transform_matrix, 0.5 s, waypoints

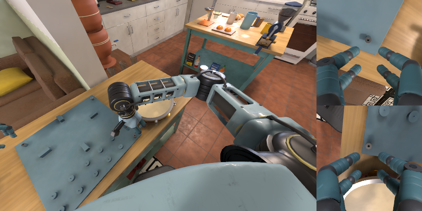R 349 25 92, 1 0 -100, 70 72 0, 30, tips 18 -23 132, 19 23 131, -19 22 131, -19 -23 131. L 463 577 91, 0 1 -100, -84 55 0, 30, tips 18 23 131, 19 -24 131, -19 -23 131, -19 22 131. Base. Head -18 54. Camera 123 -20 552, 55 -18 -82, -30 -95 0
right matrix: -0.716 0.698 0.007 0.349 0.698 0.716 0.000 0.025 -0.005 0.005 -1.000 0.092; gripper: 0.030; thumb: 0.018 -0.023 0.132; index: 0.019 0.023 0.131; middle: -0.019 0.022 0.131; ring: -0.019 -0.023 0.131
left matrix: -0.547 -0.837 0.000 0.463 -0.837 0.547 0.005 0.577 -0.004 0.003 -1.000 0.091; gripper: 0.030; thumb: 0.018 0.023 0.131; index: 0.019 -0.024 0.131; middle: -0.019 -0.023 0.131; ring: -0.019 0.022 0.131
base: 0.000 0.000 0.000
head: -0.307 0.951

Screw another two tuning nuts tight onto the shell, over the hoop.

right matrix: -0.716 0.698 -0.003 0.350 0.698 0.716 0.001 0.023 0.002 -0.001 -1.000 0.026
left matrix: -0.546 -0.838 -0.004 0.465 -0.837 0.546 -0.005 0.574 0.006 0.001 -1.000 0.025; thumb: 0.019 0.024 0.131; middle: -0.019 -0.022 0.131; ring: -0.019 0.023 0.131
